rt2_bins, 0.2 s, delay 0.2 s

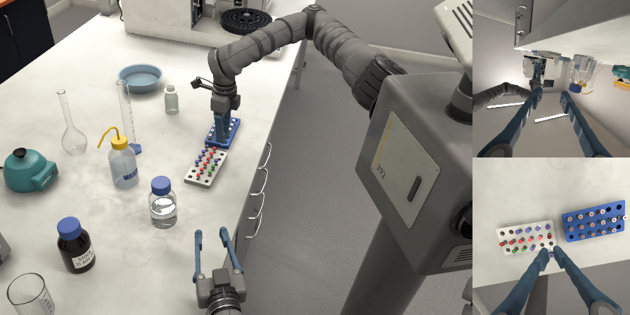R 379 -448 86, 0 1 -100, -49 -87 -1, 10. L 470 -63 105, 0 -100 0, 100 0 0, 40. Camera 564 518 860, -18 -73 -66, -98 19 5

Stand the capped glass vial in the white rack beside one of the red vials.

0 128 129 124 129 126 128 255 128 128 128 128 128 128 173
